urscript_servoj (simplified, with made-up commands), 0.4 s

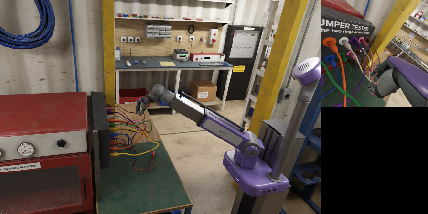R joints 23 115 180 -21 -82 45, 684 -329 411, 15 3 -99, 36 -93 3, 11, tips 15 35 122, 24 64 123, 6 58 123, -8 31 78, -18 32 70. Torso joints 703. Base. Camera 976 1013 1157, -27 -85 -45, -96 27 8
servoj([0.4086, 2.0106, 0.180, -0.3695, -1.4231, 0.7861])
rq_move(224)
set_thumb([0.015, 0.035, 0.122])
set_index([0.024, 0.064, 0.123])
set_middle([0.006, 0.058, 0.123])
set_ring([-0.008, 0.031, 0.078])
set_little([-0.018, 0.032, 0.070])
set_torso([0.703])
set_base([0.000, 0.000, 0.0000])

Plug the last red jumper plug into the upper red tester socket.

servoj([0.4646, 1.9328, 0.102, -0.3869, -1.3729, 0.5348])
rq_move(242)
set_thumb([0.015, 0.039, 0.122])
set_index([0.024, 0.060, 0.123])
set_middle([0.006, 0.056, 0.123])
set_little([-0.018, 0.032, 0.071])
